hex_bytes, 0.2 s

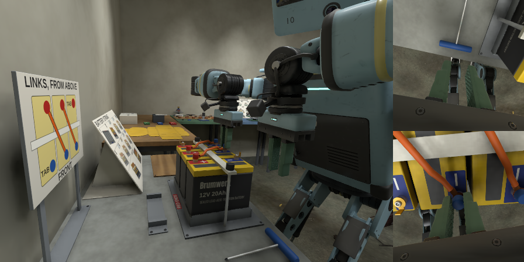R 112 165 639, 0 100 0, -42 0 91, 16. L 187 144 380, 4 100 3, -29 -1 96, 22. Base. Camera 352, 1 19 98, 100 -5 0

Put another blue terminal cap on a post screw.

7FF801815800800800FFF800800800800800800CD4800800800
